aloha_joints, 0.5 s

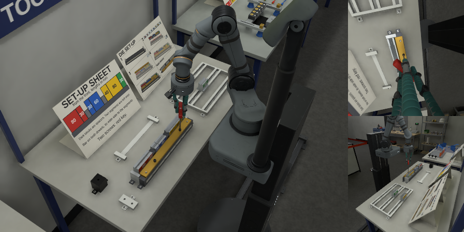R joints 49 -79 13 137 -8 34 79, 376 2 1053, 0 0 -100, -85 -52 0, 27. Torso joints 886. Base. Camera -223 1033 2295, 36 -58 -73, -85 -53 0
[0.858, -1.371, 0.232, 2.399, -0.148, 0.590, 1.380, 0.21, 0.886, 0.000, 0.000, 0.000]

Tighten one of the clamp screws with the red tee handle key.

[0.868, -1.361, 0.240, 2.374, -0.148, 0.612, 0.184, 0.13, 0.884, 0.000, 0.000, 0.000]
